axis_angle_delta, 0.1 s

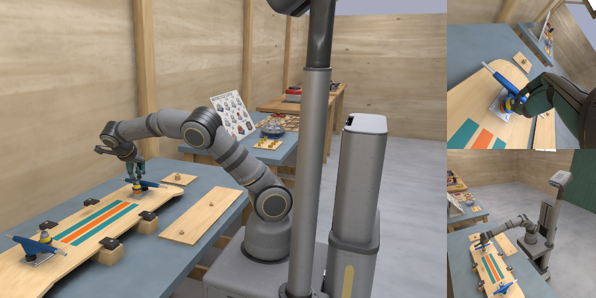R 542 -59 112, 1 0 -100, -6 -100 0, 4, tips 13 27 104, 15 49 106, 5 38 53. Base. Camera -159 841 559, 37 -88 -29, -92 -39 1

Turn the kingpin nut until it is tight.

position: 0.0 0.2 0.0; rotation: -0.01 0.03 -1.00 15.5; gripper: 0.0; thumb: 0.4 1.2 -0.4; index: 0.1 -1.4 -0.5; middle: 0.0 0.0 0.1
base: 0.0 0.0 0.0
